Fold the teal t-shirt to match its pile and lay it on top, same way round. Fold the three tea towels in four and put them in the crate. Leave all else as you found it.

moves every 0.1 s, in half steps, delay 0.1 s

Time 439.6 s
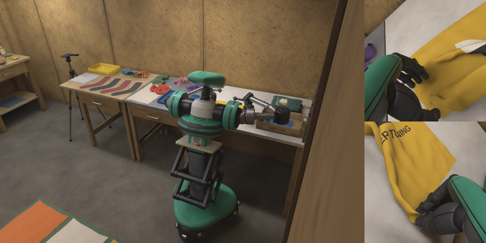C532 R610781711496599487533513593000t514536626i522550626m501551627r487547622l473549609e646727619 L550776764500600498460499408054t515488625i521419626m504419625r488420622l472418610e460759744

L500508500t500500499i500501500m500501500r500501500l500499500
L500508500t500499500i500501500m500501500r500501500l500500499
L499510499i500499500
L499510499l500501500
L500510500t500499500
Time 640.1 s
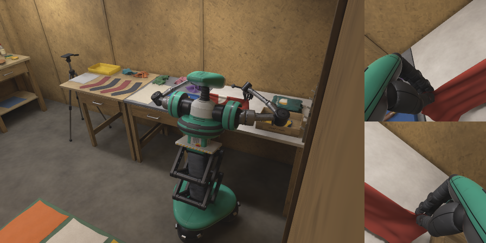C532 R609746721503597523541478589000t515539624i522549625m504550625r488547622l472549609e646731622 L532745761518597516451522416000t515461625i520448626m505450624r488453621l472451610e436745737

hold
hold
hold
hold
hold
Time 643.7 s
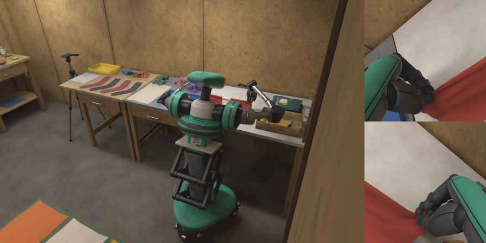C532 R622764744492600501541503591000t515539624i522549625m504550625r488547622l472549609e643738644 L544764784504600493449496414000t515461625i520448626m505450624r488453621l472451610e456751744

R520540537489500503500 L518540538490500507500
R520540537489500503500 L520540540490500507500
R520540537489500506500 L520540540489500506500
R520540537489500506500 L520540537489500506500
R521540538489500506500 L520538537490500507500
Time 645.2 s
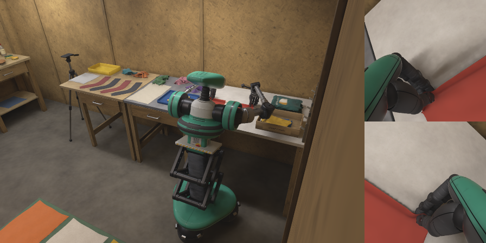C532 R630783761483597482540523589000t515539624i522549625m504550625r488547622l472549609e634742664 L553783802493597476451476417000t515461625i520448626m505450624r488453621l472451610e475751747

R503500506501500499500t501501498i499506500m500510500r499512500l499515501 L503498506t500499498i501495500m499490501r500490501l498488501
R504500510504500496500t500487500i499516501m500512500r499521500l500523501 L504500510504500499500t500514500i501486500m499483501r499478502l499480501
R507500513506500494500t500484501i499519500m500517501r500518501l501517500 L507500513506500497500t500517500i501484499m500484501r500484500l500484500
R507500513506500497500t500484502i498516500r501510500l501508499 L509500514507500496500t500517501i500485499m500489500l501491499
R507498516506500497500t500493501i499507500m500507501r501504499l501502499 L509498514507500496500t500507500i500494499r501496499l501495499
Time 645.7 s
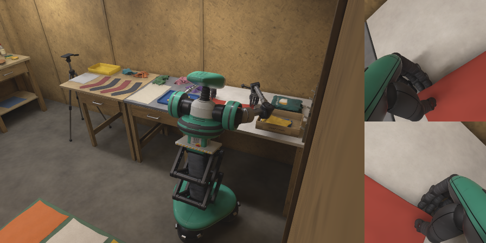C532 R632783764486598485540520589026t515526624i522568626m504567625r487568623l472570610e633742665 L554783805495598479450480416027t515474624i521432625m504433625r487433622l471432610e476751747

R507498516507500496500i499501500 L506500514507500496500t500501500i500499500
R506500514507500496500t500501500 L506500514507500496500
R506500511506500497500m500499500 L506500511506500497500
R504500507 L507498507
L503498503501500499500
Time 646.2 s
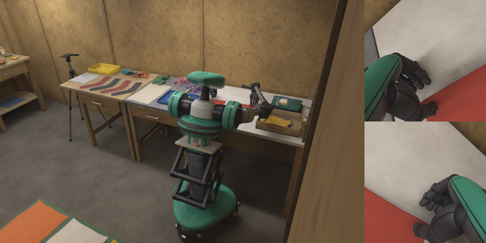C532 R634783767488599489541515590029t515525625i521569626m504569625r488570621l472571610e633742666 L556783808498599484450485415029t515475624i521431625m504431625r488431622l472429609e477751747

hold
R500498500
hold
R501496501t500498500i500502500m500502500r500502500l500502500 L500496500t500503500i500497500m500497500r500496500l501496500
R501480504t500492500i500507500m500508500r500507500l500508500 L503482506t500509500i500491500m500491500r500491500l501490500
R504462507t500487500i500513500m500513500r500512500l501510500e500478508 L506462508t500511500i500489500m500489500r500489500l500489500
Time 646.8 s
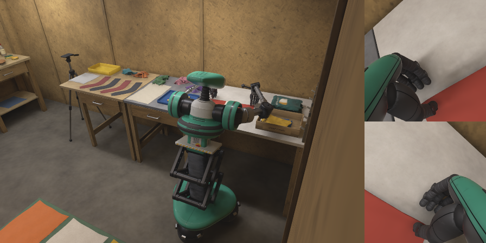C532 R634783768488599489541515590030t515524625i521570626m504570625r488571621l472572610e632742666 L556782808498599484450486415032t515477624i521430625m504429625r488429622l472427610e477751747

R503446508501500499500t500488500i500512500m500512500r500512500l500512500e499470510 L504444507e510468510
R500442506501498499500 L499434501503502500500
R490446501501492499500r500503500 L483430492504504499500
R482460496503486497500 L466438477507508499500
R467470493504476496500 L448444465510514499500
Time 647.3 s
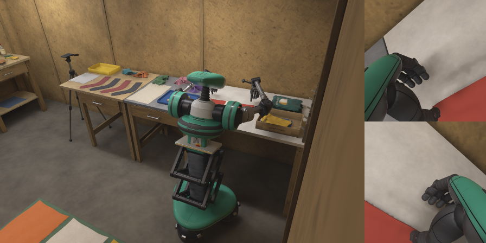C532 R633770769489599490538513592056t515511625i521583626m504583625r487583621l472585610e632736668 L555768808499599486448488415052t515486624i521420625m504419625r488419622l472418609e475745749

R460474492506470494500 L438448455513518496500
R453478490507464493500 L428452448513522496500
R450480490507462493500 L426456444513522496500
R449486492506462494500 L431460445513522496500
R453490493504462496500 L439464448511520497500
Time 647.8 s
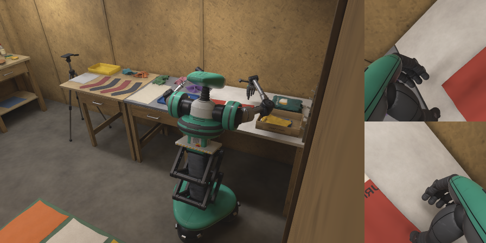C532 R623765767498600493511507599057t515511625i521583626m504583625r487583621l472585610e634737665 L538755797501600499435500424052t515487624i521420625m504419625r488419622l472418609e452746745

R458496494506464497500 L450468456508518497500
R460498497504468499500 L459472462504516496500
R462500499503470500500e499502501 L465474465504514496500e449486478
R459500499504470501500e497500503 L467476468504514496500e452484478
R459500499504468501500 L467476470503514494500
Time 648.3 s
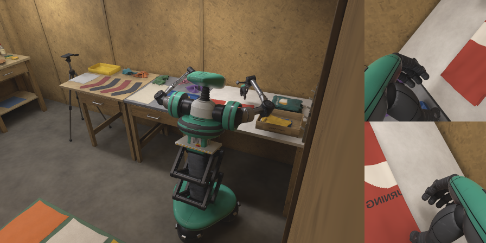C532 R612764766501600497481503598057t515511625i521583626m504583625r487583621l472585610e634738665 L527748786505600506425508435052t515487624i521420625m504419625r488419622l472418609e438743739

R460502500504468501500 L470478470500514494500
R462502502503468503500 L472480472501512496500
R462502502503470503500 L476482473501510496500
R463504500503470503500 L477484472501510496500
R465504502501470501500 L480486469501510496500
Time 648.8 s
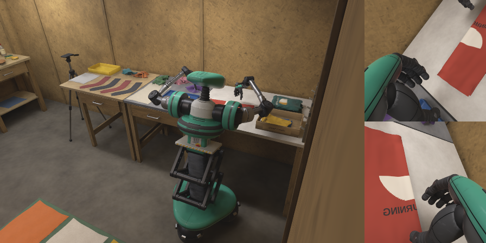C532 R602765767500600500455500589057t515511625i521583626m504583625r487583621l472585610e632740668 L520743779510599508419512443052t515487624i521420625m504419625r488419622l472418609e428740732

R465504502501468501500 L482490468501508496500
R466504503501468501500 L482490468500508497500
R466510503501468501500 L483490469500508497500
R469512503500470500500 L483492469500508497500
R469516503500470500500 L483494469500506497500
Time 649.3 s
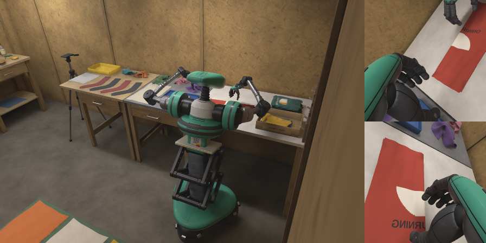C532 R593767767499600501432499573057t515511625i521583626m504583625r487583621l472585610e627742673 L516740771513599508415516450052t515487624i521420625m504419625r488419622l472418609e419734725

R469516503501468501500 L482492470501506499500
R469520503501468501500 L484494470501504499500
R472520503501470501500 L484496473500504497500
R477518503500476500500 L489498477
R483512503500482500500 L490498484
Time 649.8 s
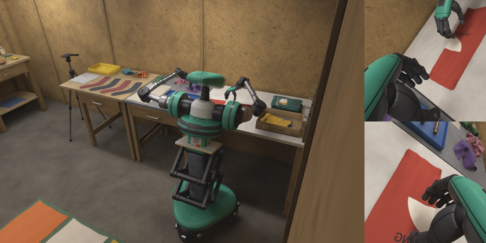C532 R586771768498600501415498552057t515511625i521583626m504583625r487583621l472585610e622743678 L512739764515598509413518454052t515487624i521420625m504419625r488419622l472418609e411719712

R490506501500490500500 L494498492
hold
hold
hold
R501514499e504500496
R501530499
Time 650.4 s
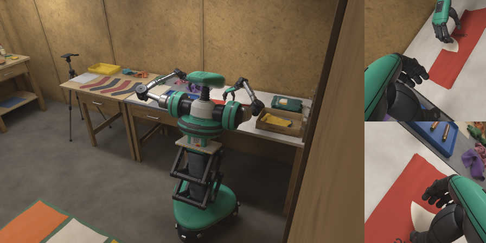C532 R584773768498600501411498546057t515511625i521583626m504583625r487583621l472585610e620744679 L511739762516598508413518454052t515487624i521420625m504419625r488419622l472418609e410717710

R503538497
R501538496500502497500
R500538497
R500534497
R501522499
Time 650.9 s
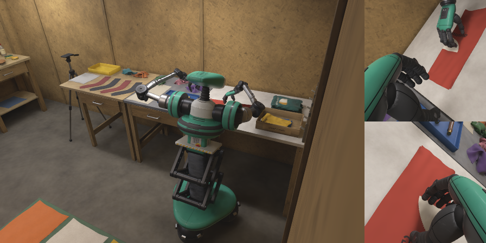C532 R584782768500600501412499547057t515511625i521583626m504583625r487583621l472585610e621748678 L511739762516598508413518454052t515487624i521420625m504419625r488419622l472418609e410717710

hold
hold
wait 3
R500502500
R500504500
R499506499
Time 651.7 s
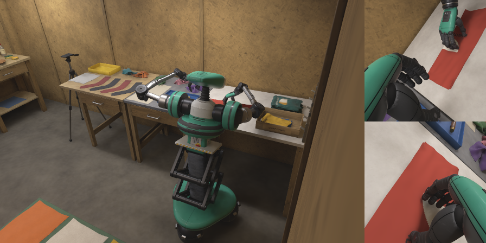C532 R585785768500600501412499547057t515511625i521583626m504583625r487583621l472585610e621748677 L511739762516598508413518454052t515487624i521420625m504419625r488419622l472418609e410717710

R499506499
R500508500
R501508499
R501510499
hold
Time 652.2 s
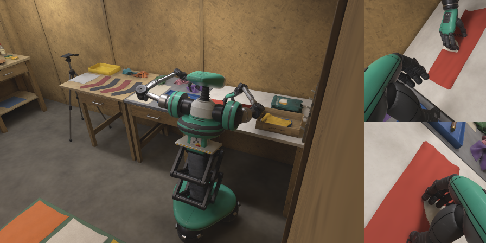C532 R584785767500600501412499547057t515511625i521583626m504583625r487583621l472585610e621749677 L511739762516598509413518454052t515487624i521420625m504419625r488419622l472418609e410717710

R500508500
Rt501500500
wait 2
Rt500505500i500496500m500495500r500495500l500496500
R501508499497500500500
R500508500499500499500i500496500m500495500r500495500
R500508500499500499500t500505500i500495500m500495500r500495500l500497500
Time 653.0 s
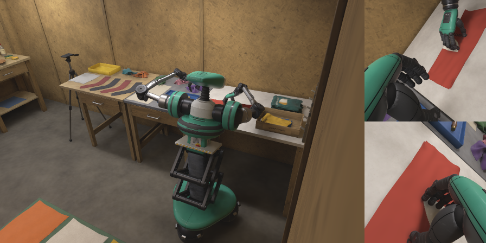C532 R585786767501600500412501547052t514512624i521580626m504579625r487579621l472582610e620748678 L511739762516598508413518454052t515487624i521420625m504419625r488419622l472418609e410717710

R500508500499500499500t500505500i500495500m500495500r500495500l500497500
Ri500494500m500495500r500495500l500497500
Rt501505500i500494500m500495500r500495500l500497500
Ri500494500m500495500r500495500l500497500
Rt500505500i500494500m500495500r500495500l500497500
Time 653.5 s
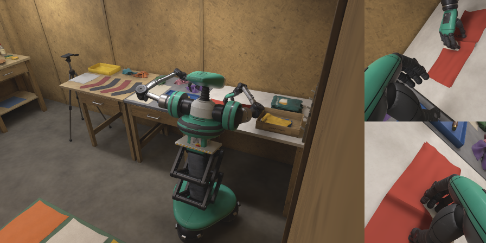C532 R584785768501600500412501547041t515517624i521574626m504573625r488572621l472577610e620748678 L511739762516598508413518454052t515487624i521420625m504419625r488419622l472418609e410717710

Rt500505500i501494500m500495500r500495500l500497500
Rt500505500i501493500m500495500r500495500l500497500
Rt500505500i500493500m500495500r500495500l500496500
Rt500505500i500493500m500495500r500495500l500496500
Rt500506500i500493500m500495500r500495500l500496500
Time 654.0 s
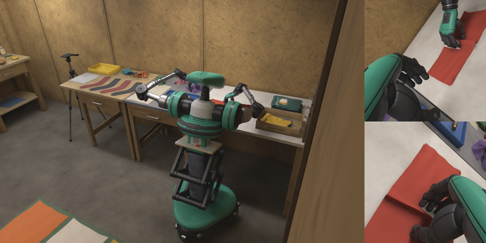C532 R584785768501600500412501547028t515522625i521565626m504565625r488564621l472572610e620748678 L511739762516598509413518454052t515487624i521420625m504419625r488419622l472418609e410717710

Rt500506500i500493499m500495500r500495500l500495500
Rt500506500i500492499m500495500r500495500l500494500
Rt500506500i500493500m500495500r500495500l500494500
Rt500507500i500494500m500495500r500495500l501494500
Rt500508499i500493499m500495500r500495500l501494500
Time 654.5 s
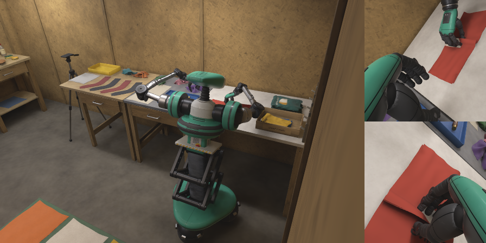C532 R584785768501600500412501547015t515527625i521557626m504557625r488557622l472564610e620748678 L511739762516598509413518454052t515487624i521420625m504419625r488419622l472418609e410717710

Rt500509499i500492499m500495500r500495500l500494500
Rt501504499i500493499m500494500r500495500l500494499
Ri500494499m500495500r500495500l500494499
Rm500494499r500495500l500494500
Rt501510498i499496499m500498499r500497500l500493500
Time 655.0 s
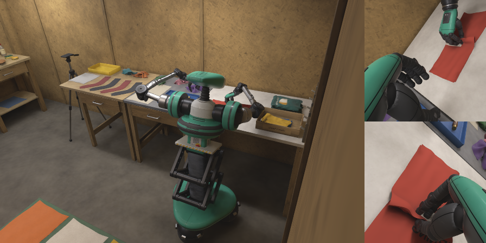C532 R584785768501600500412501547005t514530625i522549625m504550626r487549622l472555609e620748678 L511739762516598508413518454052t515487624i521420625m504419625r488419622l472418609e410717710

Rt502522493i498491496m500497497
Rt504532487i498485493m500494496
Rt505534485i498484492m500492495
Rm501492496
Ri499483492
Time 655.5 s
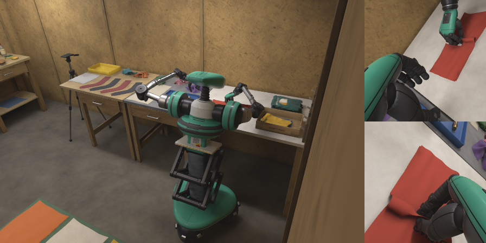C532 R584785768501600500412501547001t514534624i520549625m503550625r487548622l472549609e620748678 L511739762516598509413518454052t515487624i521420625m504419625r488419622l472418609e410717710

Rt505532486
hold
Rm500491496
R501506499t504533486
R501494499
R503478500i497482491
R503454500m501490495
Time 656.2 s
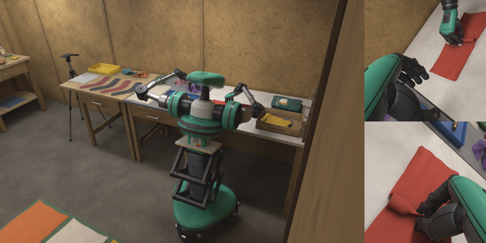C532 R584785767501600499412502547000t514535624i521549625m504551626r487548622l472549609e620748678 L511739762516598508413518454052t515487624i521420625m504419625r488419622l472418609e410717710

R499436499500500503500i497481491
R499430499t504533485m501489495
R499432499
R500432497
R499432496500502500500
